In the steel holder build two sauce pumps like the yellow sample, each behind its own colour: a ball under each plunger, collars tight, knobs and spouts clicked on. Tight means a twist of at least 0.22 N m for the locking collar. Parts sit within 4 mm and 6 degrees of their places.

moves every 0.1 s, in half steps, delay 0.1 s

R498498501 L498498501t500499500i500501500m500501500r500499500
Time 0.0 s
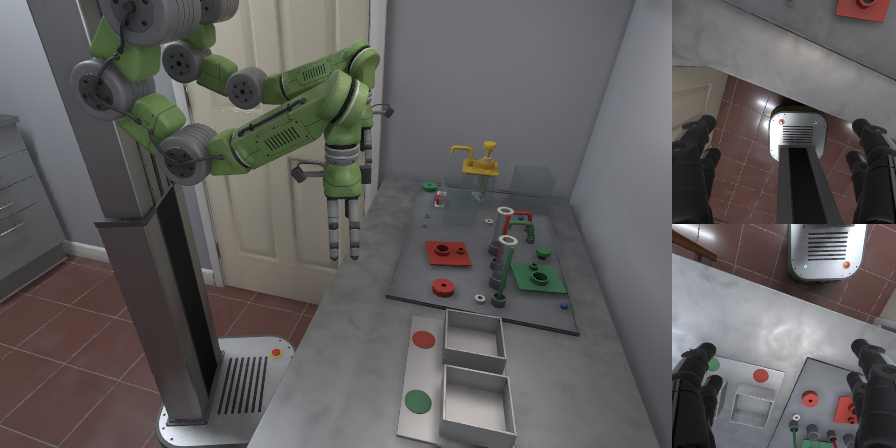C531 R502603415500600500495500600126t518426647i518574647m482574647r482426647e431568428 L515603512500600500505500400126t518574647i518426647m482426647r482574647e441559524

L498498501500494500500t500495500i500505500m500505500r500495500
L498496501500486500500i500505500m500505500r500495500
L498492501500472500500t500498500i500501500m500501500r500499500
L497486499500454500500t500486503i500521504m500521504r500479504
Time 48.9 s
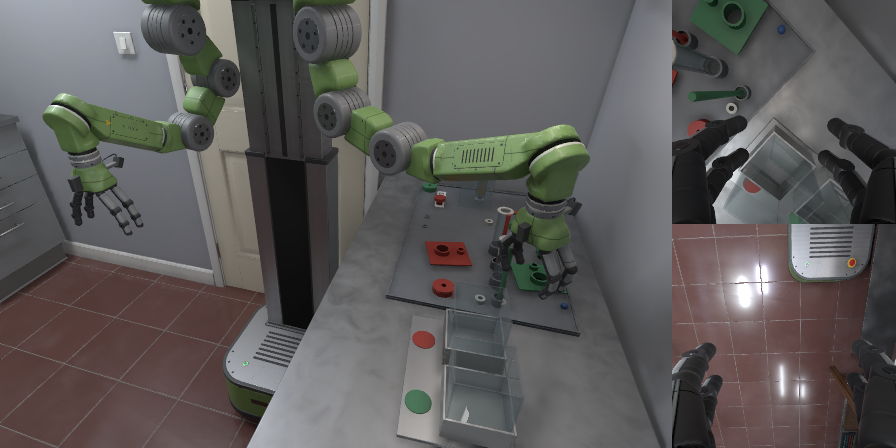C531 R362620454500600500595500469126t518426647i518574647m482574647r482426647e399585516 L596621403511599507550501414074t518548647i518458647m482457647r482543647e532574451

L593510596493412503500t500491500i500512500m500512500r500488500
L576512611493414503500t500492500i500505500m500506500r500494500
L562514619492416501500t500489500i500505500m500506500r500494500
L551524619492414501500i500501499m500502499r500499499
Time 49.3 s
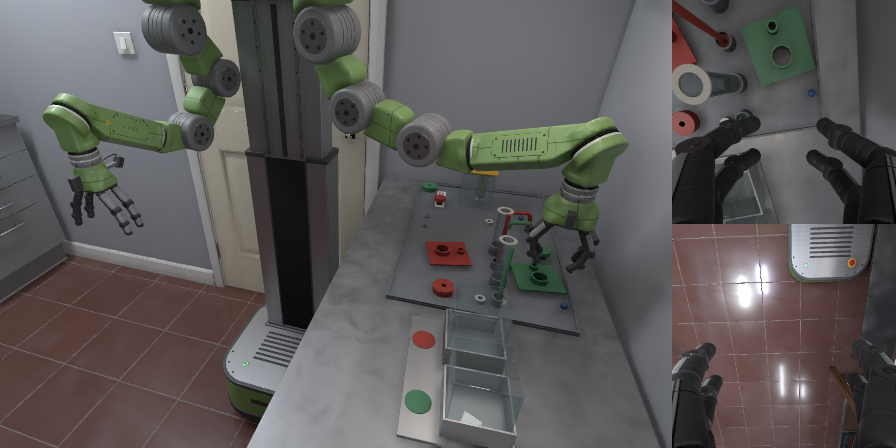C531 R362620455500600500595500469126t518426647i518574647m482574647r482426647e399585516 L615623423502600507591501459052t518537647i518469647m482468647r482532647e547572456

L544536612494412501500t500495499i500511498m500511498r500489498
L531556585493416499500t500499500i500502500m500502500r500497500
L518568551495428498500t500498500i500502500m500502500r500498500
L509562525497448497500t500489498i500511497m500512497r500488497
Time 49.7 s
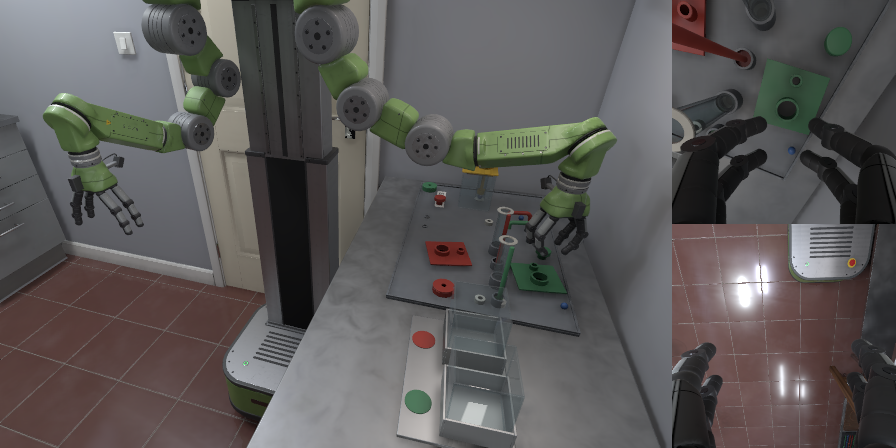C531 R362620455500600500595500469126t518426647i518574647m482574647r482426647e399585516 L623633443499600502598501519040t518531646i518475646m482475646r482525646e552576467

L501540508497468497500t500499500i500498500m500498500r500502500
L498518501t500500501
L496506502
hold
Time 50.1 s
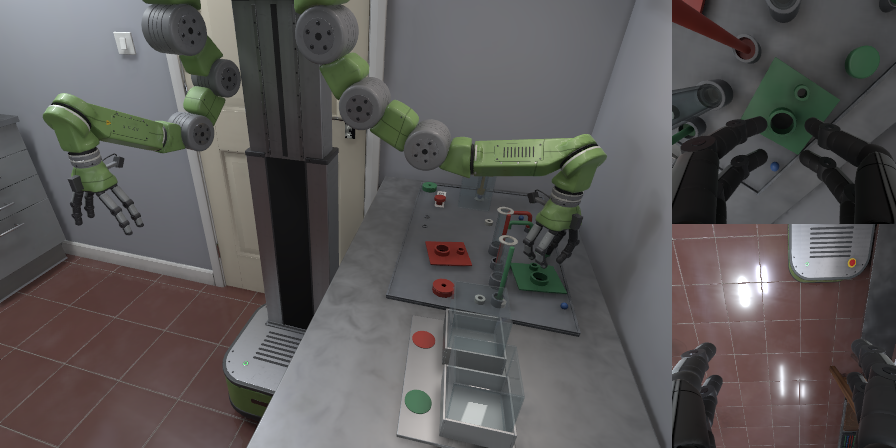C531 R362620455500600500595500469126t518426647i518574647m482574647r482426647e399585516 L624641444499600500593501538037t518527646i518475646m482474646r482526646e552579470

L499498503500500500500
hold
hold
L497510499
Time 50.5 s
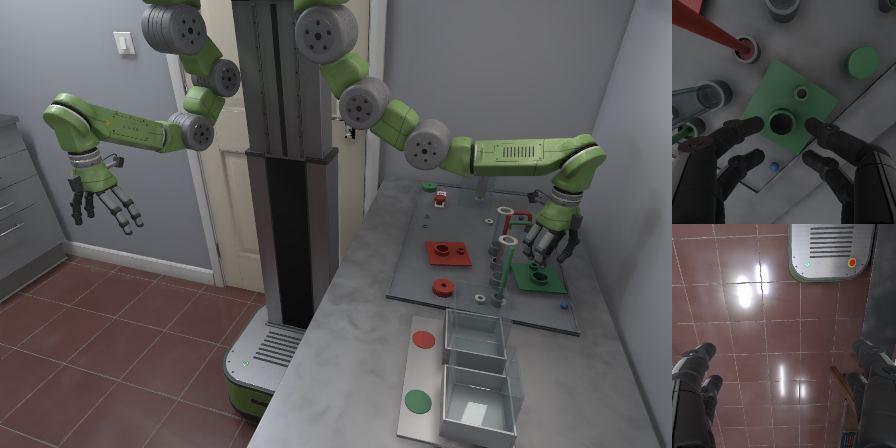C531 R362620455500600500595500469126t518426647i518574647m482574647r482426647e399585516 L624641444499600500593501538038t518527647i518473646m482473646r482527646e552579470

L498526496
L498546495
L498556496
L497552497499502498500
